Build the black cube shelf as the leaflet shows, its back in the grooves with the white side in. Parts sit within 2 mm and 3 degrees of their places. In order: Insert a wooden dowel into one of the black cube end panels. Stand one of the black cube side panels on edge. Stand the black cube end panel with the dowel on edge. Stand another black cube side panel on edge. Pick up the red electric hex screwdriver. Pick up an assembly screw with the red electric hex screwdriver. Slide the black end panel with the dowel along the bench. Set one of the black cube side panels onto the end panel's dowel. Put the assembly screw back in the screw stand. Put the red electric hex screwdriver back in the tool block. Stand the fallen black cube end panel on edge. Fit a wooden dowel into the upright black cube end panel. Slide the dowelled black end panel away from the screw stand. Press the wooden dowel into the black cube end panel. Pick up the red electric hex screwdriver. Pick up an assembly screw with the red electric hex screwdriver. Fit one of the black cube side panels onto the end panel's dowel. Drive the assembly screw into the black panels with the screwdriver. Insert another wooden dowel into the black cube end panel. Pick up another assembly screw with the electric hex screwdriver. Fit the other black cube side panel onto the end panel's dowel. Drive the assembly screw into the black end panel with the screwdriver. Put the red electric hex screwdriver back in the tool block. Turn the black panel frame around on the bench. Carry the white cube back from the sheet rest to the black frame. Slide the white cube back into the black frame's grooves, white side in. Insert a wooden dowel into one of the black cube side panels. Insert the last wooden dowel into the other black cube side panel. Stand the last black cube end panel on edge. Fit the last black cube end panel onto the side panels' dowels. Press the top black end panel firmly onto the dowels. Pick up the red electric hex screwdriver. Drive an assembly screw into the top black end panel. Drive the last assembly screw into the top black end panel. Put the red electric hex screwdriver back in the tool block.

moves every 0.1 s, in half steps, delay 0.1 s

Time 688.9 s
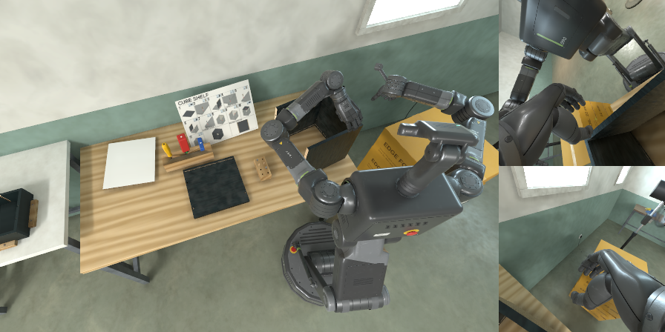C560 R646725474481593531584499554043t515518624i521576625m504576625r488577622l472579609e707692418 L602726433534593516458500591044t515482624i522424625m504424625r487424622l473422610e523710407

hold
hold
hold
R500498497
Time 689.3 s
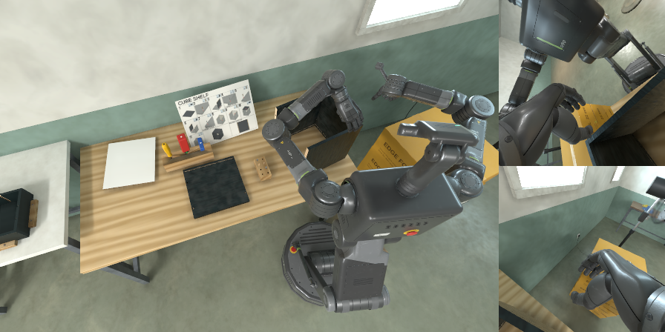C560 R647724475481593532586500552043t515518624i521576625m504576625r488577622l472579609e706692418 L602725433535593515460500592044t515482624i522424625m504424625r487424622l473422610e524710408

hold
L497500497
hold
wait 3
Re501476496
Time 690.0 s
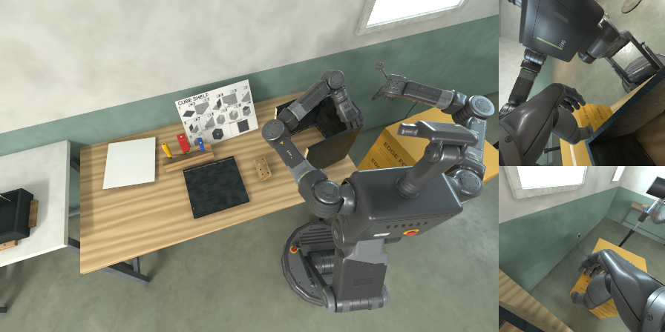C560 R647725474481593532585500552043t515518624i521576625m504576625r488577622l472579609e707692418 L602726433535593515460500592044t515482624i522424625m504424625r487424622l473422610e524710407

Re501460493
Re498446490
Re497442487
Re494444488
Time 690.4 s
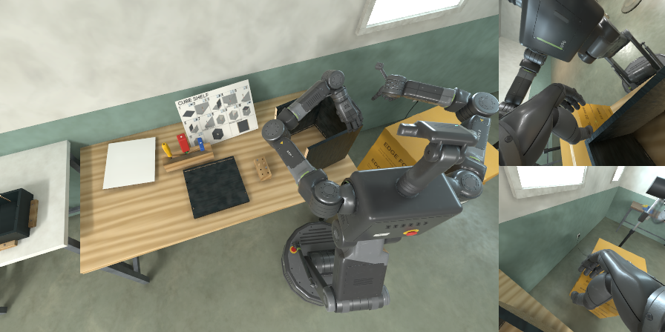C560 R647725475481593532585500552043t515518624i521576625m504576625r488577622l472579609e707686417 L602726433535593515460500592044t515482624i522424625m504424625r487424622l473422610e524710407

hold
Re495482496
hold
hold
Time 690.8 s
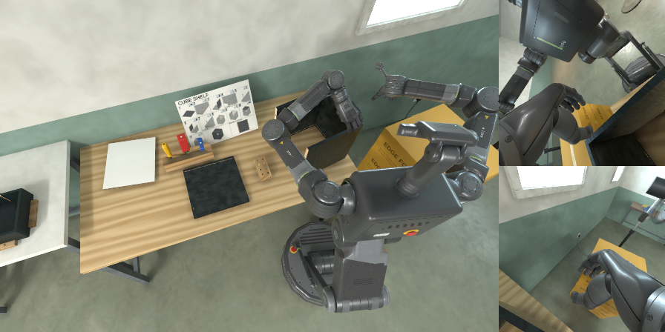C560 R647725474481593532586500552043t515518624i521576625m504576625r488577622l472579609e706678415 L602726433535593515460500592044t515482624i522424625m504424625r487424622l473422610e524710407

hold
B499502500
B497511500
B494526500
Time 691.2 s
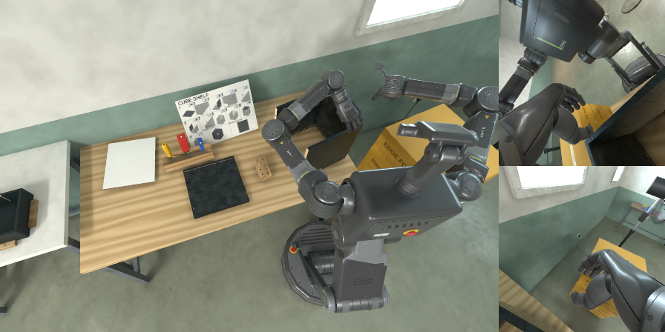C560 R647725474480593532586500552043t515518624i521576625m504576625r488577622l472579609e706678415 L602726433535593515460500592044t515482624i522424625m504424625r487424622l473422610e524710407

B490541501
B488548501
B487548501
B490540501
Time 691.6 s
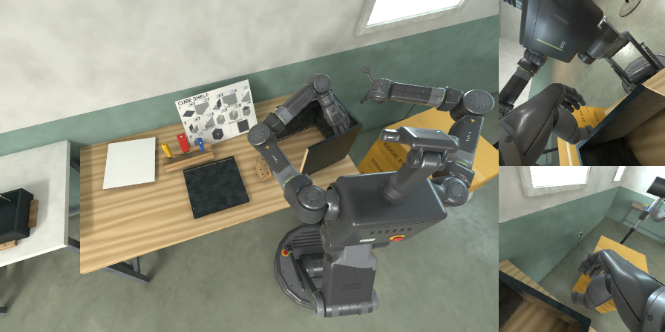C560 R632725470480593532585500552043t515518624i521576625m504576625r488577622l472579609e691677411 L588726428534593515460500592044t515482624i522424625m504424625r487424622l473422610e509710402

B493527501
hold
hold
hold
